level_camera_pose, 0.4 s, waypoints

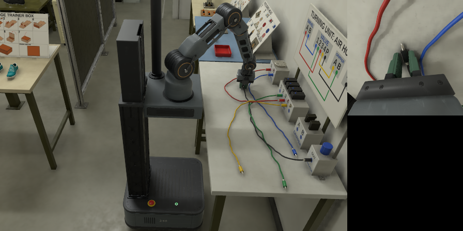R 439 976 1491, 3 96 27, 99 0 -13, 20. Base. Camera 1843, 2 63 77, 100 -3 0
R610744623503596527599500487020 B500500500

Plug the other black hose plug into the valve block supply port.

R610744623503596527599501487000
